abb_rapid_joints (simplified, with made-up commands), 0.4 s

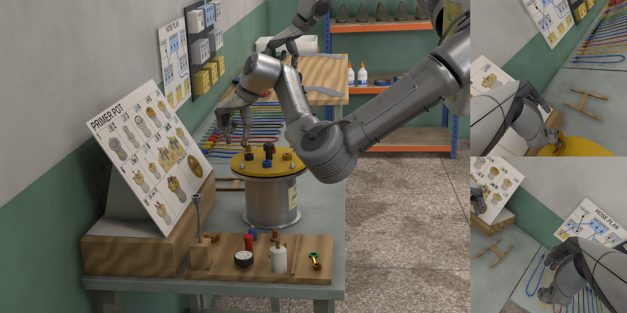R joints 71 95 -72 114 -105 52 -136, 563 -371 302, 0 0 -100, 100 1 0, 44, tips 14 20 134, 26 81 135, 7 81 136, -11 44 71. L joints 52 20 -51 102 31 -82 42, 657 -42 187, 0 0 -100, -87 49 0, 22, tips 14 -24 134, 17 -78 135, 7 -47 80, -11 -44 71. Torso joints 812. Base. Camera 366 1463 687, 18 -92 -34, -98 -17 -6
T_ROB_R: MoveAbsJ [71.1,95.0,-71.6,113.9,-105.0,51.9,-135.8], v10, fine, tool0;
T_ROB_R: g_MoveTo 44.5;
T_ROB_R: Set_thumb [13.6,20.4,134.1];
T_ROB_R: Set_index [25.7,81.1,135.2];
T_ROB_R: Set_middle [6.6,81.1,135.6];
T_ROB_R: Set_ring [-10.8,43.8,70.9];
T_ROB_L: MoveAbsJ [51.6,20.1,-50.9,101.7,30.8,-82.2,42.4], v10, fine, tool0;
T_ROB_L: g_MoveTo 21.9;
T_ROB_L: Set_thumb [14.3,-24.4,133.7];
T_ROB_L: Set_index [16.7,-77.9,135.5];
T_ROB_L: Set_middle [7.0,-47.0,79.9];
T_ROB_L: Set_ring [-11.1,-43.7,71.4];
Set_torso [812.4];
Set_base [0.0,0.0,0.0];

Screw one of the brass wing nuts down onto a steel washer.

T_ROB_R: MoveAbsJ [71.2,95.0,-71.5,114.0,-105.0,52.1,-135.6], v10, fine, tool0;
T_ROB_R: Set_thumb [13.8,20.6,134.1];
T_ROB_R: Set_index [25.6,81.4,135.1];
T_ROB_R: Set_middle [6.6,81.2,135.6];
T_ROB_R: Set_ring [-10.8,43.7,70.6];
T_ROB_L: MoveAbsJ [49.9,20.0,-51.6,105.9,29.1,-84.7,44.6], v80, fine, tool0;
T_ROB_L: g_MoveTo 17.8;
T_ROB_L: Set_thumb [15.4,-27.7,133.4];
T_ROB_L: Set_index [16.6,-77.7,135.5];
T_ROB_L: Set_middle [6.9,-47.1,80.1];
T_ROB_L: Set_ring [-11.1,-43.7,71.5];
Set_base [-0.1,0.0,0.0];
